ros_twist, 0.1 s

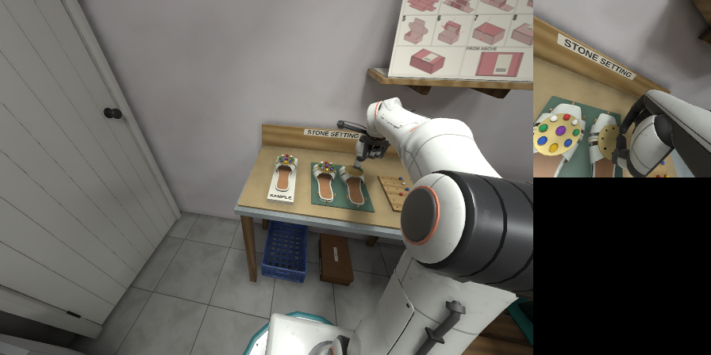R 704 -101 920, 0 0 -100, 92 -39 0, 0, tips 24 51 155, 26 77 157, 10 63 91, -14 60 82, -31 59 74. Base. Camera 25 171 1364, 76 14 -64, 18 -98 0

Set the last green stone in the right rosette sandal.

twist: {linear: {x: 0.000, y: 0.068, z: -0.039}, angular: {x: 0.00, y: 0.00, z: 0.00}}
gripper: {position: 0.000}
thumb: {thumb_x: 0.000, thumb_y: 0.000, thumb_z: 0.000}
index: {index_x: 0.000, index_y: 0.000, index_z: 0.000}
middle: {middle_x: 0.000, middle_y: 0.000, middle_z: 0.000}
ring: {ring_x: 0.000, ring_y: 0.000, ring_z: 0.000}
little: {little_x: 0.000, little_y: 0.000, little_z: 0.000}
cmd_vel: {linear: {x: 0.000, y: 0.000}, angular: {z: 0.00}}
